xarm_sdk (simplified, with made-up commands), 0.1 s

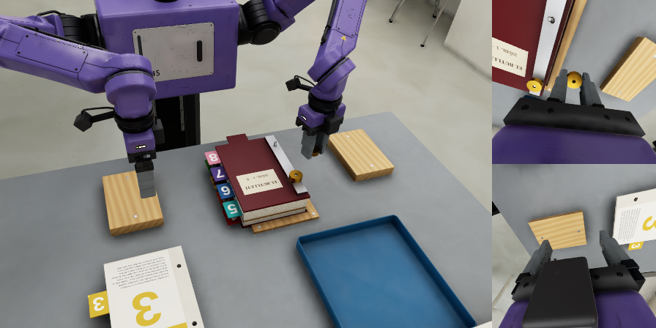R 470 -143 136, 0 0 -100, 100 -1 0, 94. L 457 243 97, -1 0 -100, -23 97 0, 27. Base. Camera 1090 -183 726, -68 28 -68, 33 94 6
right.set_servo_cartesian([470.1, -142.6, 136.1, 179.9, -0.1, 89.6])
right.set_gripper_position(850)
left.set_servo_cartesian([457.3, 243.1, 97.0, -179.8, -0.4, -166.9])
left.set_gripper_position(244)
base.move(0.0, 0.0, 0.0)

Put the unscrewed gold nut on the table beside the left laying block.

right.set_servo_cartesian([470.1, -143.0, 136.0, 179.9, -0.1, 89.6])
left.set_servo_cartesian([499.9, 287.0, 77.9, -179.8, -0.4, -201.9])
left.set_gripper_position(4)
base.move(-0.1, 0.0, 0.0)
